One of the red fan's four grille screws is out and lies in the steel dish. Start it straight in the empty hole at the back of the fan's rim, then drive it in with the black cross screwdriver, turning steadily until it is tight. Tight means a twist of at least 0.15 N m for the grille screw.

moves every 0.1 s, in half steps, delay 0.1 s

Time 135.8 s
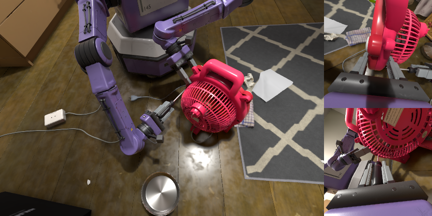C559 R495642335568500573546578457024e438581349 L522631360553567447430499429054e570578418

R496496503398500391500
R497498505398500391500
R497498505398500391500e510492500
R495500505398500391500
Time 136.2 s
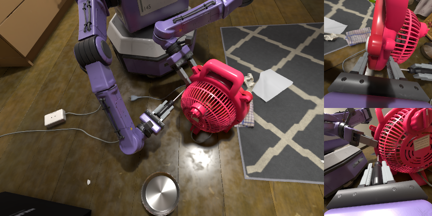C559 R495642336568500573573511432024e439580349 L522631360553567447430499429054e570578418

R497500505398500391500
R497502505398500393500
R496502503398500393500e511494502
R496504503398502393500
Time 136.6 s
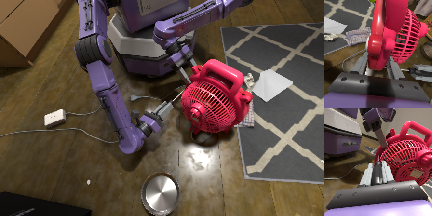C559 R494642337568500573558439446024e440579349 L522631360552567447430499429054e570578418

R498504502398500391500
R498506502398500391500
R500506500398500391500e513506504
R500506500398500391500
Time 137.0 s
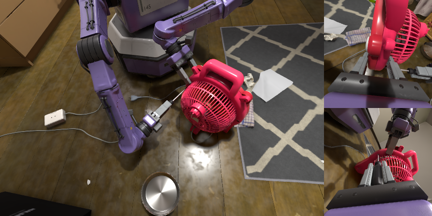C559 R494642337568500573510401491024e441579349 L522631360552567447429499429054e570578418

R502506500398502391500
R502506500398502393500
R504504497398502393500e513504504
R504504497398500393500
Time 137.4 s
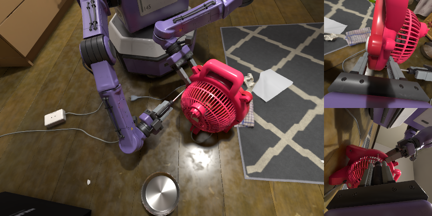C559 R494643337569500573457419541024e443580350 L522631360552567447429499429054e570578418

R504502497396500394500
R506502497398500391500
R503500495398502391500e515506505
R503500495398502391500
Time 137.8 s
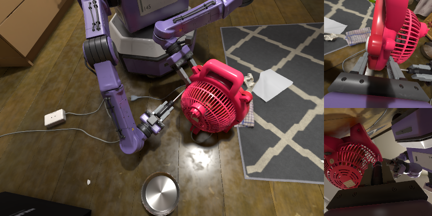C559 R495644336569500573428483568024e444581350 L522631360552567447429499429054e570578418

R504498497398502393500
R506498497398500393500
R504496497398500393500
R504496497403500396500e518504507
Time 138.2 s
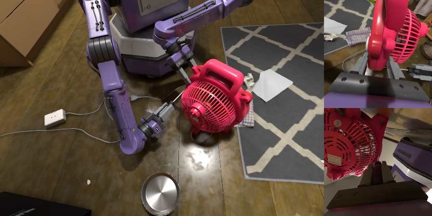C559 R495644336569500573440557557024e446581351 L522631360552567447429499429054e570578418

R504496501426500423500
R507498505
R510498510
R515498513
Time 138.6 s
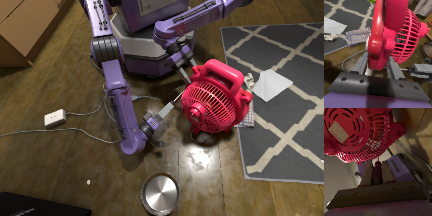C559 R496643336568500573470591528024e449582352 L522631360552567447429499429054e570578418

R510500512
R510500510
hold
R507500507500500500500
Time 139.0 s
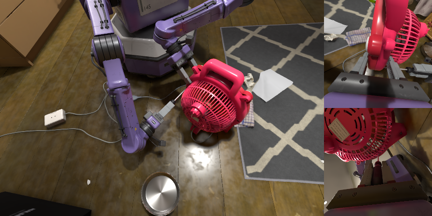C559 R497643337569500573472592527024e450581352 L523631360552567447429499429054e571578418

R507500507
hold
hold
hold
hold
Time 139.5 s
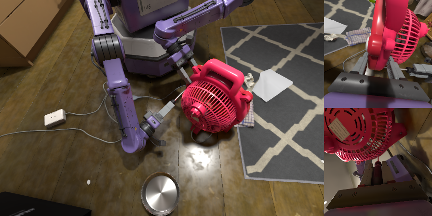C559 R497643337569500572472592527024e450581352 L523631360552567447429499429054e571578418

hold
R510500508
R510500508505500505500
R510502510530500531500
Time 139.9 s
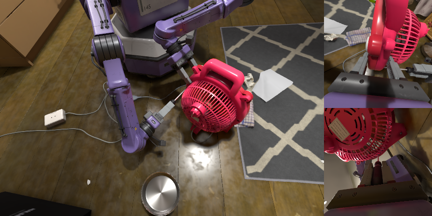C559 R497643337569500572472592527024e450580352 L523631360552567447429499429054e571578418

R508502511559500562500
R508504511584498588500
R506504511597498602500
R506504511604498606500e494496499
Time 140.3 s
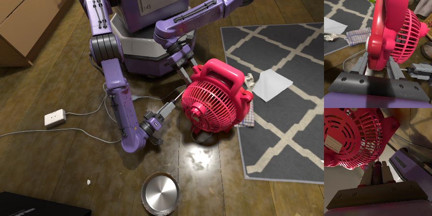C559 R497643337569500572448570549024e449580352 L523631360552567447429499429054e571578419

R505502513602500605500
R504500511584500590500
R506500511566498569500
R508500509551498551500
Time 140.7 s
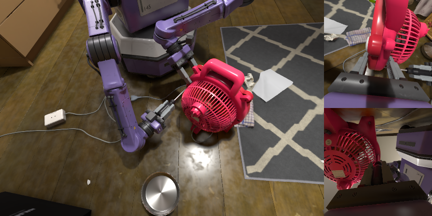C559 R496644338569500572428507569024e447580351 L523631360552567447429499429054e571578419

R508500509543498543500
R508500511538500540500
R506498511540500541500
R506498511556500558500e506492499
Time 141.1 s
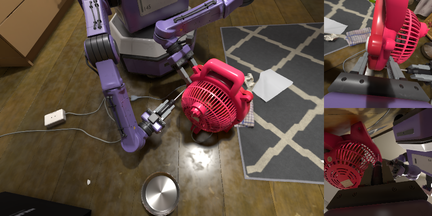C559 R496644338569500572430476567024e446579351 L523631360552567447429499429054e571578419

R506498511576500579500
R506496511591498594500
R506496511600498605500
R508494509602498607500e496490499
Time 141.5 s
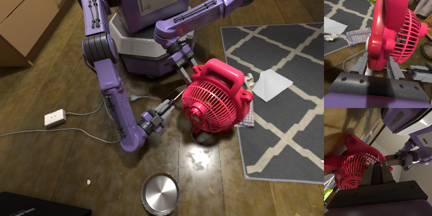C559 R496643339569500572448431550024e445578350 L523631360552567447429499429054e571578419

R508494509604498608500e496492499
R508494509605498610500e500494498
R510494508607500610500e497496496
R510494508607500610500e493494497
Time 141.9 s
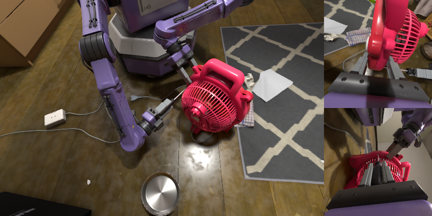C559 R496642339569501573498400503024e443577350 L523631360552567447429499429054e571578419

R509496506602500607500e498496498
R509496506586500589500
R509498506566498569500
R509498506551500551500
